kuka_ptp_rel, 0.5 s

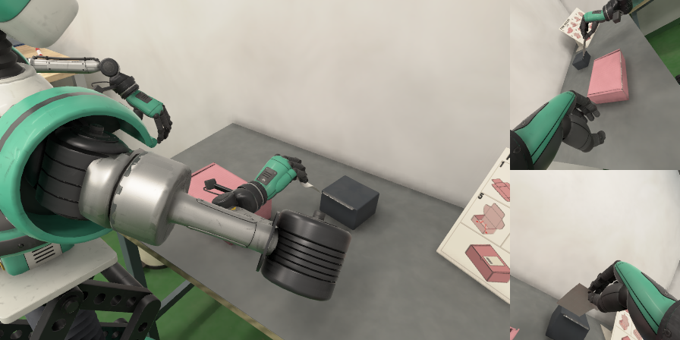R joints 65 59 -107 120 -45 -78 116, 510 -188 970, 83 -6 -55, 55 -2 83, 0, tips 15 42 124, 21 53 126, 4 53 126, -12 47 121, -27 49 110. L joints 33 80 -41 117 99 -52 -37, 401 250 950, -1 -1 -100, -47 88 -1, 28, tips 15 -25 124, 21 -68 125, 4 -68 125, -13 -69 121, -28 -70 109. Torso joints 315. Base. Camera -119 -643 1510, 61 56 -56, 68 -73 0

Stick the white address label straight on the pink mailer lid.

R: PTP_REL {A1 -3.54, A2 -16.50, A3 -0.61, A4 1.74, A5 0.56, A6 -14.79, A7 -10.08}
L: PTP_REL {A1 -0.08, A2 0.03, A3 -0.05, A4 0.04, A5 -0.04, A6 0.11, A7 -0.01}
